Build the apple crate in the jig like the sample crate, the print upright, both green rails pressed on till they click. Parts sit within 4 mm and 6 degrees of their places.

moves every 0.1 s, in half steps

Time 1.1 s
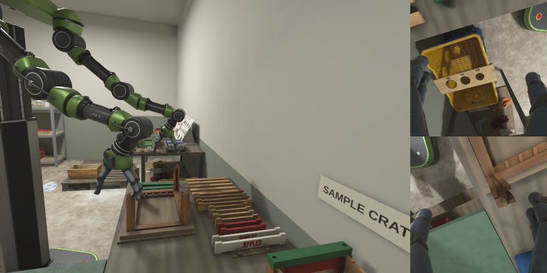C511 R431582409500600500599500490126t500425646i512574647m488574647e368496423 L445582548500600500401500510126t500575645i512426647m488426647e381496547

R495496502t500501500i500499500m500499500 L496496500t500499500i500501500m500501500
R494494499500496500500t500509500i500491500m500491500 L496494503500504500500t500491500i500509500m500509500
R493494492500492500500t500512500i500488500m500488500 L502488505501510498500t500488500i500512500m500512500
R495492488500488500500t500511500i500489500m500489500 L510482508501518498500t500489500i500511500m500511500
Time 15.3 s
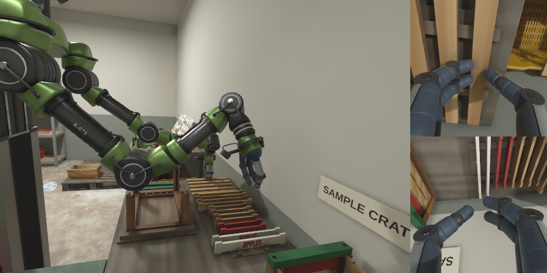C511 R541561396527596512471496596012t500485645i512514646m488514646e450555395 L509615537501600497474503597012t500515645i512486647m488486647e429546505

Lt500495500i500506500m500506500
Lt500495500i500506500m500506500
Lt500495500i500501499m500501499
Lt500497498i500504498m500504498
Lt500491495i500509496m500509496
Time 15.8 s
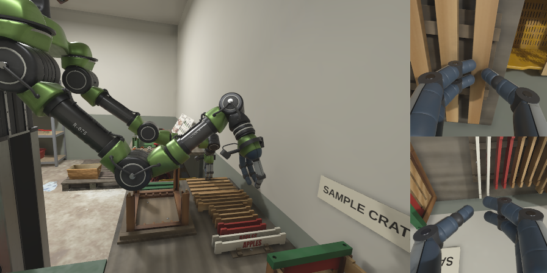C511 R541561396527596512471496596012t500485645i512514646m488514646e450555395 L509615537501600498474503597007t500512646i512488648m488488648e429546505

Lt500486492i500514494m500514494
Lt500484492i500515494m500515494
Li500514494
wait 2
L497488501500504500500
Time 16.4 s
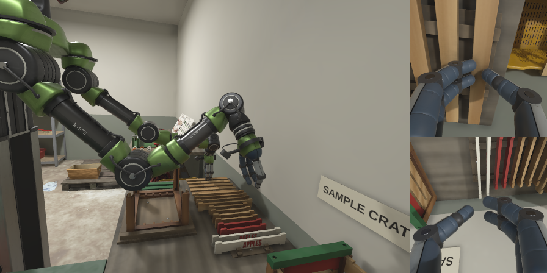C511 R541561396527596512471496596012t500485645i512514646m488514646e450555395 L509615537501600497474503597007t500513645i512488647m488488647e429546505

L497474501501508498500
L496458495501518498500
L487446486502526496500
L474436468504536497500
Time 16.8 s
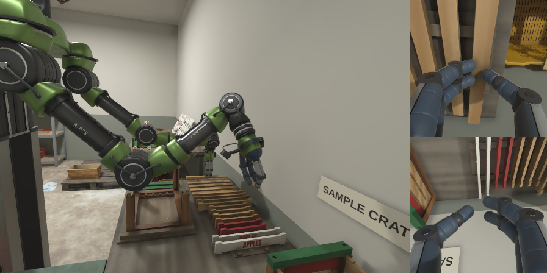C511 R541561396527596512471496596012t500485645i512514646m488514646e450555395 L509610536501600498483503599007t500513645i512488647m488488647e426550504

L462430449505542496500
L451426432505544496500
L443426421505546496500
L437424415504546497500
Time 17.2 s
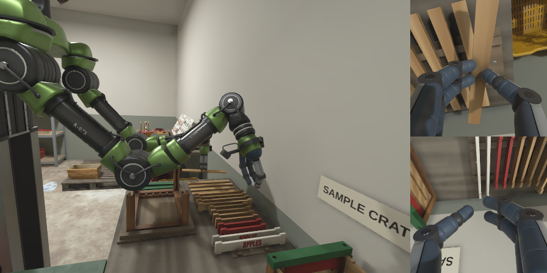C511 R541561396527596512471496596012t500485645i512514646m488514646e450555395 L502597526504600500509500600007t500513645i512488647m488488647e415562498

L435426411504546497500
L434426409505546498500
L433428406505546498500
L434430404506546501500
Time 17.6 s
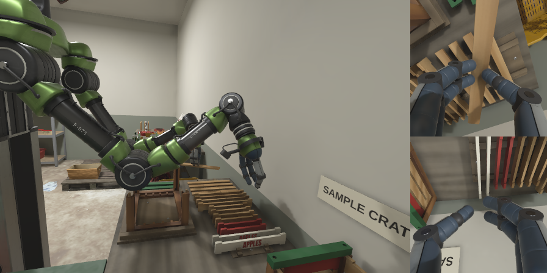C511 R541561396527596512471496596012t500485645i512514646m488514646e450555395 L491585510506600502536496593007t500513645i512488647m488488647e405569491

L435432402506546501500
L434438400505546503500
L433446397507546504500
L433464394506546506500
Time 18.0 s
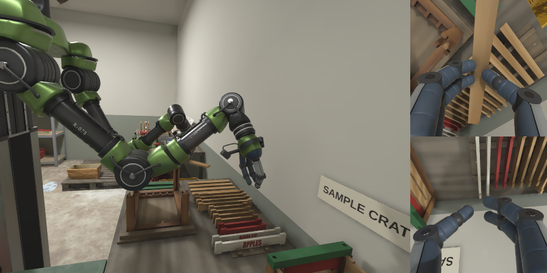C511 R541561396527596512471496596012t500485645i512514646m488514646e450555395 L482575495506600504557493582007t500513645i512488647m488488647e399572485

L433486394506546506500
L435516398505546507500
L442542402503546506500
L454566409502546505500
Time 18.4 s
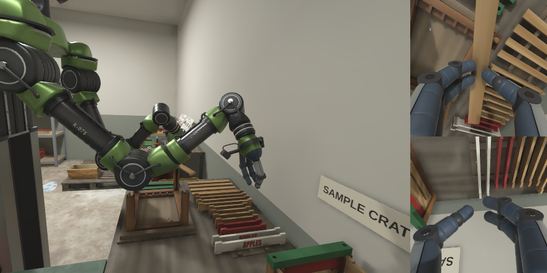C511 R541561396527596512471496596012t500485645i512514646m488514646e450555395 L471573477504600507578492563007t500513645i512488647m488488647e390576480

L469582416501546503500
L482596421502546501500
L494604428501542498500
L507604438499534493500
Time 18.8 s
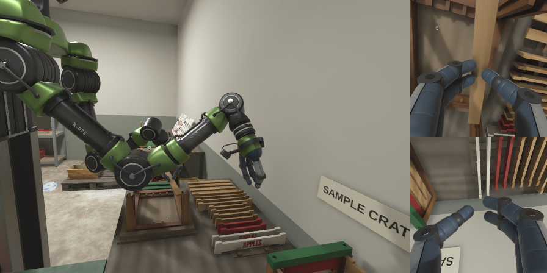C511 R541561396527596512471496596012t500485645i512514646m488514646e450555395 L466590460505600508593493536007t500513645i512488647m488488647e379579480

L516598450499524490500
L516582470498514487500
L514562487498508487500
L507538499
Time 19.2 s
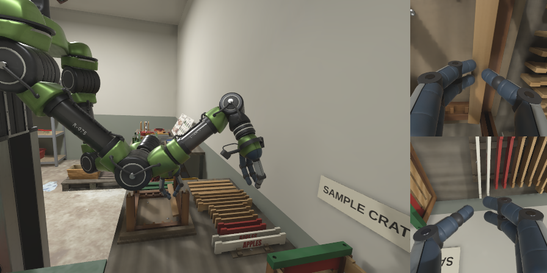C511 R541561396527596512471496596012t500485645i512514646m488514646e450555395 L469605454511599507596487525007t500513645i512488647m488488647e373581482

hold
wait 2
L497498501
hold
hold
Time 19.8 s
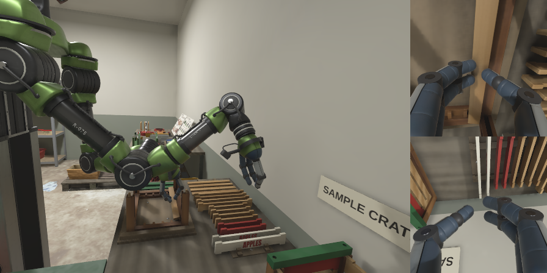C511 R541561396527596512471496596012t500485645i512514646m488514646e450555395 L470608454513599506596486524007t500513645i512488647m488488647e371581482

hold
L499498502
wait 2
L497504501501500498500
L496510500
L496512500
L498508499499500497500
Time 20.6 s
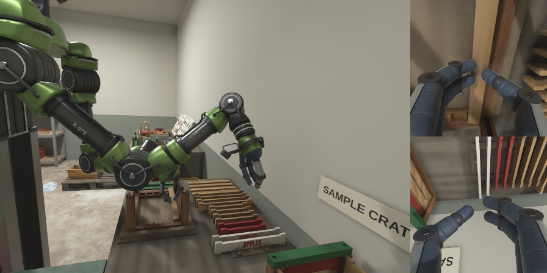C511 R541561396527596512471496596012t500485645i512514646m488514646e450555395 L470609454514599507596485524007t500513645i512488647m488488647e371581483

L499504497
hold
L496502498498500499500
L497504501496500498500
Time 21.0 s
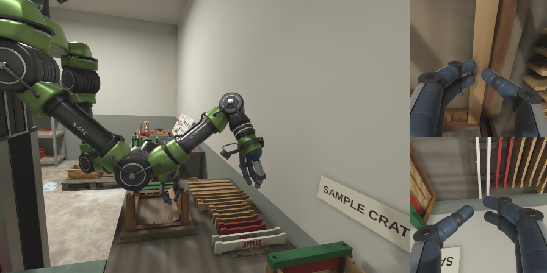C511 R541561396527596512471496596012t500485645i512514646m488514646e450555395 L470610453515599506596484525007t500513645i512488647m488488647e370581483

L497506501496500500500
L498504504496500500500
L495502502
hold
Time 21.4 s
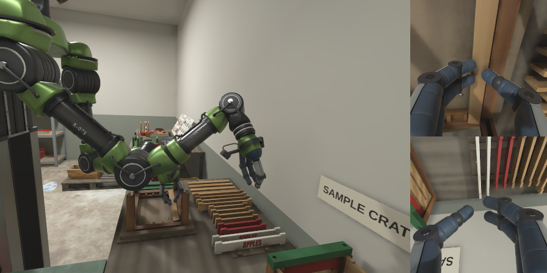C511 R541561396527596512471496596012t500485645i512514646m488514646e450555395 L470611454515599504596485525007t500513645i512488647m488488647e369582483

L496502500498500504500
L499504502497500510500
L504506502495500518500
L507506504494500524500
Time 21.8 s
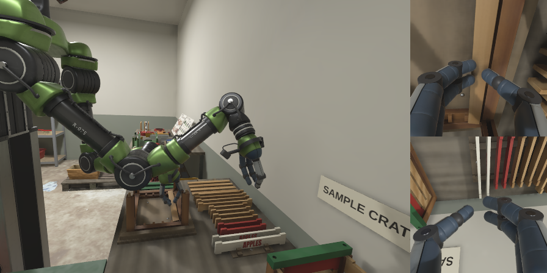C511 R541561396527596512471496596012t500485645i512514646m488514646e450555395 L469611454512599503596488525007t500513645i512488647m488488647e371581483

hold
L501500503499500511500
hold
L497498501
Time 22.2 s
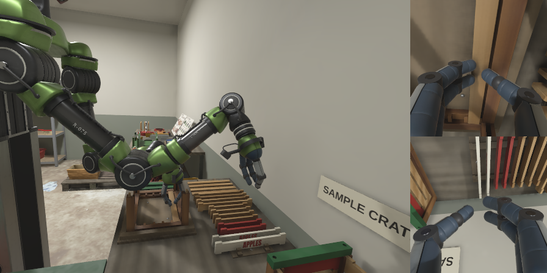C511 R541561396527596512471496596012t500485645i512514646m488514646e450555395 L470612454502600500597498525007t500513645i512488647m488488647e375580482

hold
Lt500484493m500514494
Lt500489495i500510495m500510495
Lt500498499i500502498m500502498
Lt500504500i500496499m500496499
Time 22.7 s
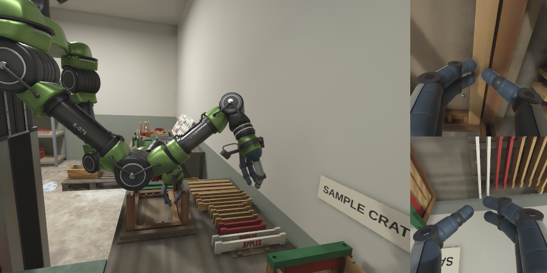C511 R541561396527596512471496596012t500485645i512514646m488514646e450555395 L470612454502600501597498525008t500513645i512488646m488488647e376580482

Lt500505501i500495500m500495500
Lt500506500i500494500m500494500
Lt500503500i500497500m500497500
L499500502t500502500i500499500
hold
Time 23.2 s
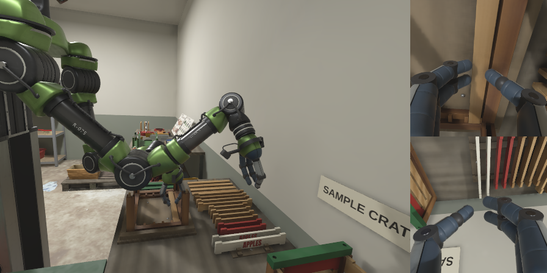C511 R541561396527596512471496596012t500485645i512514646m488514646e450555395 L470612454502600501597498525017t500517645i512483646m488483646e376580482

Lt500501501
L499496502
L499486502500498500500
L499470502500494500500
L500456500503486499500
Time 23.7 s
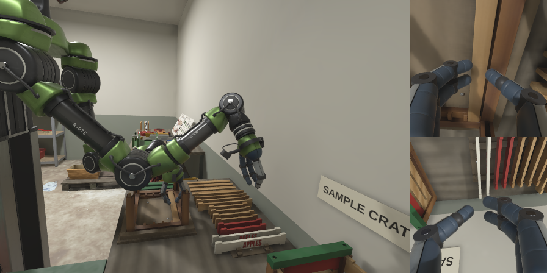C511 R541561396527596512471496596012t500485645i512514646m488514646e450555395 L470610454502600501596498526018t500518646i512483646m488483646e376580481

L501448503504476500500
L509440509506466501500
L518434521505458503500
L528434536505454503500
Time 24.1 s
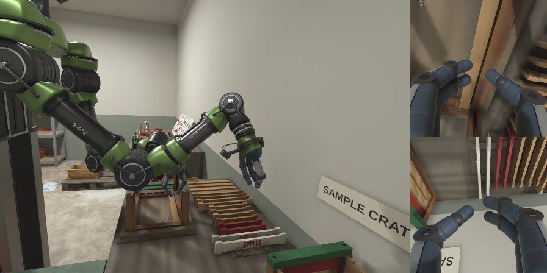C511 R541561396527596512471496596012t500485645i512514646m488514646e450555395 L472601455501600504590498543018t500518646i512483646m488483646e382578478

L535440552503454504500
L544452570500452504500
L549466584496452503500
L551482601494452499500
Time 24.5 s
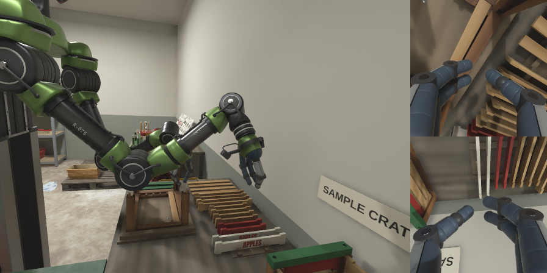C511 R541561396527596512471496596012t500485645i512514646m488514646e450555395 L479592466497600503574500567018t500518646i512483646m488483646e394574477

L550496612491454495500
L548510620490456492500
L548522625490456490500
L549532626491454491500
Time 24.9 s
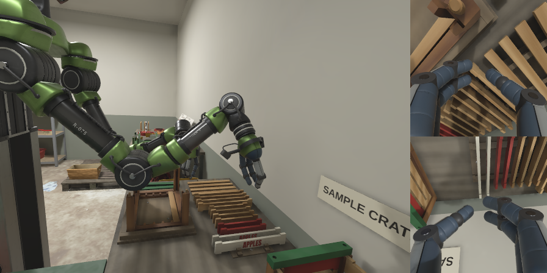C511 R541561396527596512471496596012t500485645i512514646m488514646e450555395 L488593486500600497553502584018t500518646i512483646m488483646e400572484

L553538623493454492500
L555538615496452495500
L558538605498452499500
L560536597500452500500
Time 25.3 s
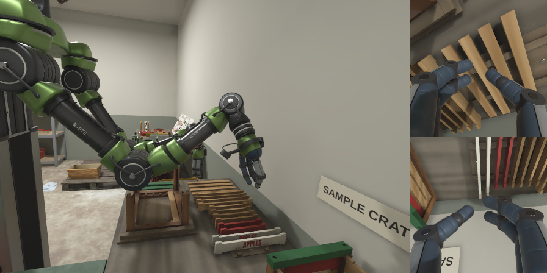C511 R541561396527596512471496596012t500485645i512514646m488514646e450555395 L498600506504600494527504596018t500518646i512483646m488483646e407568491

L563534589501452503500
L558532582503452504500
L553530573502454505500
L541528559503456504500
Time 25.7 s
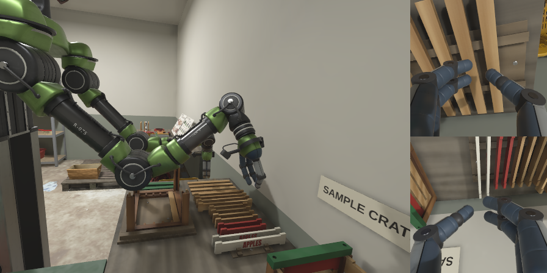C511 R541561396527596512471496596012t500485645i512514646m488514646e450555395 L507605520504600496502504600018t500518646i512483646m488483646e421557497

L529526543503460504500
L514520524503466504500
L504514509501474503500
hold
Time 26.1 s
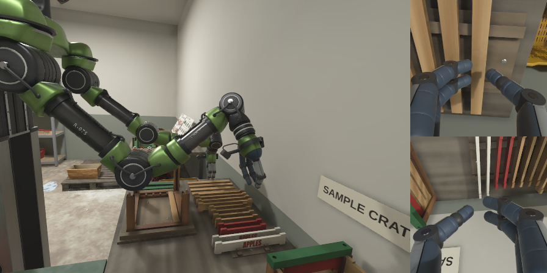C511 R541561396527596512471496596012t500485645i512514646m488514646e450555395 L513610527501600497477503597018t500518646i512483646m488483646e430546500

hold
L496500500500498500500
hold
hold
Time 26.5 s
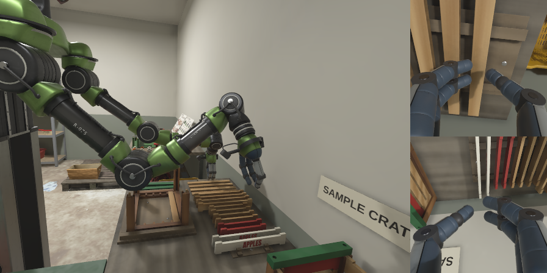C511 R541561396527596512471496596012t500485645i512514646m488514646e450555395 L512611527501600497474503597018t500518646i512483646m488483646e430545500

L496512498
L495522497
L495526497
L496518500500500500500
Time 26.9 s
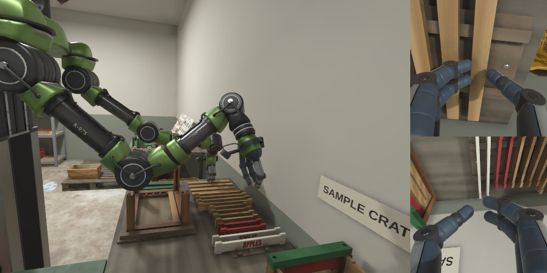C511 R541561396527596512471496596012t500485645i512514646m488514646e450555395 L512614527501600497474503597018t500518646i512483646m488483646e431545500

hold
L497502501
hold
hold
